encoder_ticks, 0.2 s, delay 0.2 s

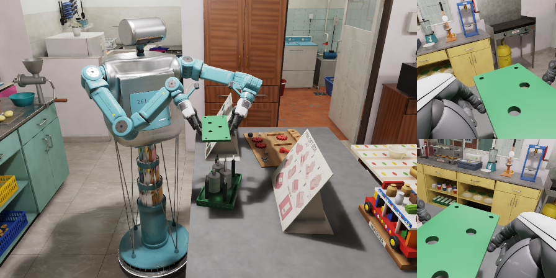R joints 52 -8 -56 105 -2 -109 98, 466 96 319, 28 47 -84, 86 -50 1, 45, tips 11 6 124, 13 89 125, 6 44 73. L joints 70 53 -58 90 99 -62 12, 522 200 321, -21 -46 -86, -90 44 -1, 44, tips 11 -7 124, 13 -88 125, 6 -44 73. Torso joints 446. Base. Camera 1619 -515 854, -80 45 -41, 49 87 -1
2636,1951,1413,3241,2026,807,3169,45,11,6,124,13,89,125,6,44,73,2840,2649,1393,3070,3179,1345,2187,44,11,-7,124,13,-88,125,6,-44,73,446,0,0,2048

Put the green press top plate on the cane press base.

2638,1947,1412,3241,2025,810,3169,48,15,4,125,15,90,125,6,44,72,2839,2652,1394,3082,3183,1346,2191,47,15,-5,124,15,-89,125,6,-44,72,446,21,-5,2057
